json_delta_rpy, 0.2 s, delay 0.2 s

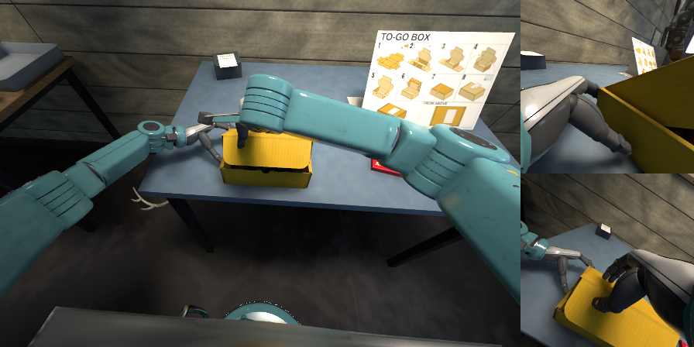R 526 76 968, 10 24 -96, 99 0 10, 44, tips 15 18 124, 21 75 125, 4 78 125. L 605 136 842, -19 -81 -56, -92 34 -18, 96, tips 15 12 123, 21 -105 124, 4 -106 125. Base. Head 4 54. Camera 152 5 1324, 59 4 -81, 7 -100 0

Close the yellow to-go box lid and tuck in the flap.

{"right": {"position": {"x": -0.4, "y": -0.8, "z": -3.8}, "rotation": {"roll": -0.1, "pitch": -4.5, "yaw": 0.1}, "grip": 0.44, "thumb": {"thumb_x": -0.5, "thumb_y": -1.8, "thumb_z": 0.2}, "middle": {"middle_x": 0.0, "middle_y": -1.8, "middle_z": 0.0}}}
